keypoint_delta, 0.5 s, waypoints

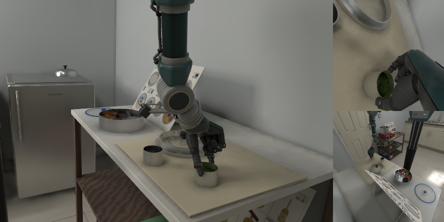R 117 286 618, 27 95 -17, 50 1 86, 38, tips 15 9 125, 15 80 126, 6 43 74, -10 40 66, -22 39 60. Base. Camera 340, 1 24 97, 100 -6 0

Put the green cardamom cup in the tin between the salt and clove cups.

R500488501508501514490501485t500515499i501486498m500500494r500500494l501501495 B500500500
